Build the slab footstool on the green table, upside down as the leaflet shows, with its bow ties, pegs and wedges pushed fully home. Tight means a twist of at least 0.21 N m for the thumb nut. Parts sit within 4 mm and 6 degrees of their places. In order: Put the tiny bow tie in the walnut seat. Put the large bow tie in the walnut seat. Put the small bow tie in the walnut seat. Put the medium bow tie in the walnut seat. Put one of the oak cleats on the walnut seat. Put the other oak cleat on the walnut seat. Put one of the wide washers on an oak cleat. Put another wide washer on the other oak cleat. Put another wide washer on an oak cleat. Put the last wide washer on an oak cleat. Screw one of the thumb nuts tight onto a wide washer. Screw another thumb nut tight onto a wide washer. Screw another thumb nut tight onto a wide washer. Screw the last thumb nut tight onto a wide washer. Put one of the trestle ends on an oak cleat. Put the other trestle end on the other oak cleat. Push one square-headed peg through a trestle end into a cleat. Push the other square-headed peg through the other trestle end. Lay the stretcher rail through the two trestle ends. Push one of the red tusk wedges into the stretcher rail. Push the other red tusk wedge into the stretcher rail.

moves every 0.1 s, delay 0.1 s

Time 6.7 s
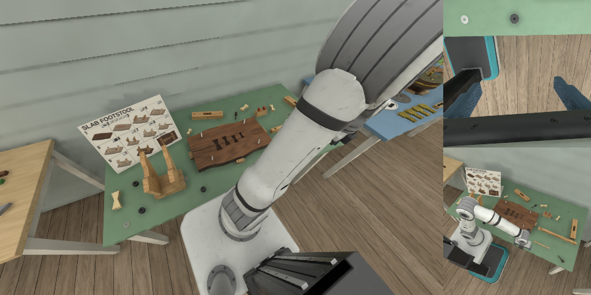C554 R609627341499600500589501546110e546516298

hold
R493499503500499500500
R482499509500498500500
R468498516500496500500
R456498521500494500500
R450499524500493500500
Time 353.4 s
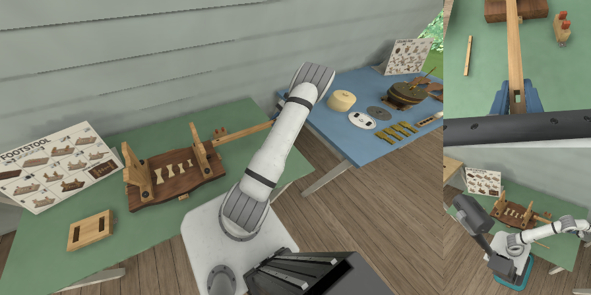C554 R567649400436571472460500592020e563556351

R480503497
R489505498
hold
hold
R500499500499500502500
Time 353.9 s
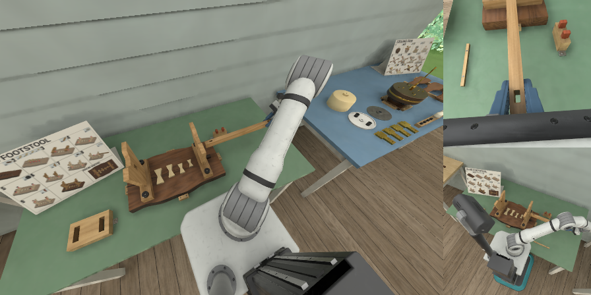C554 R561650399436571472460500592020e561554350

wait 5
R500499499
hold
hold
hold
R499499499
R497498498
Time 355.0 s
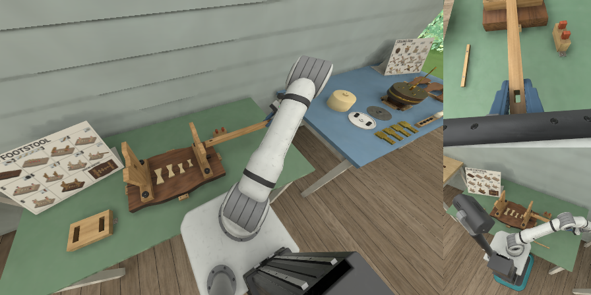C554 R561650399435570471460500592020e561554350

R495497498
R494497498
R495498498
R495498497
R495498497
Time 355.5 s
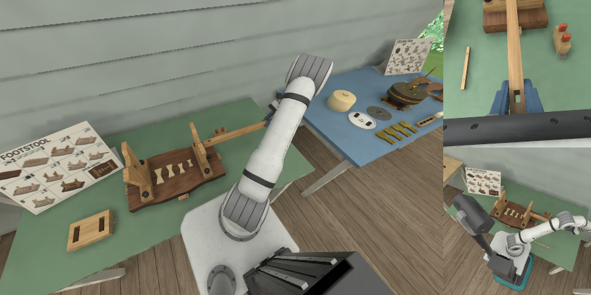C554 R559650398435570471460500592020e560552350

R494498498
R494498498
R495499497
R495499497
R495499498
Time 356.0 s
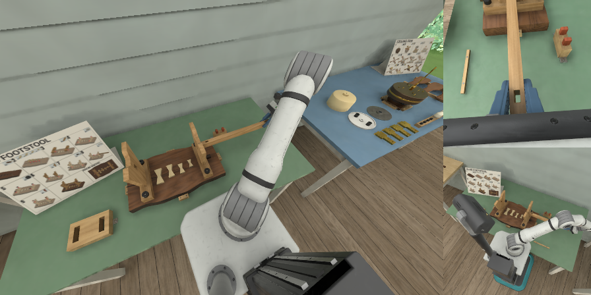C554 R556649397435570471460500592020e558550349

R494499498
R494499497
R495499497
R495499498
R494499498
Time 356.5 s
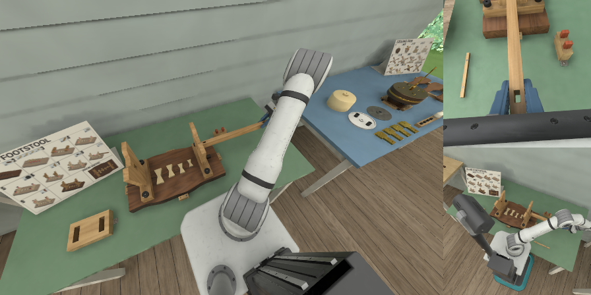C554 R553649395435570471460500592020e557548348

R494499497
R496499497
hold
hold
R488499495
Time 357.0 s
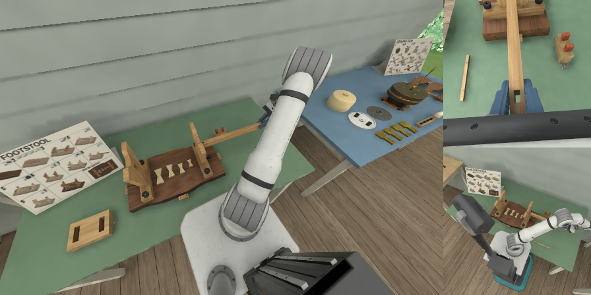C554 R551649394435570471460500592020e556547348

R476500490
R466499485
R462499484
R460499483
R460500482
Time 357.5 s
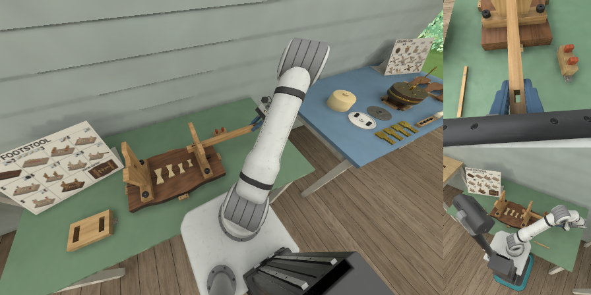C554 R536649388435570471460500592020e547540344

R460499482
R460499482
R460499483
R460499483
R460499483
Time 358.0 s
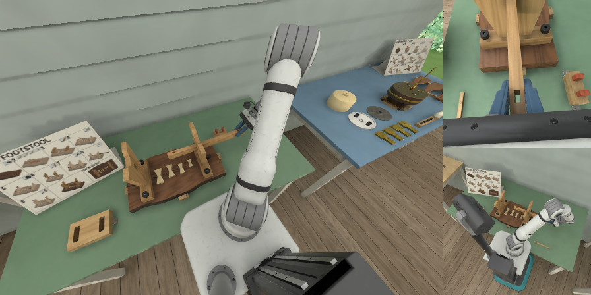C554 R514649379435571471460500592020e536533340

R460499482500500502500
R460499482
R461499483
R465499485
R472499488
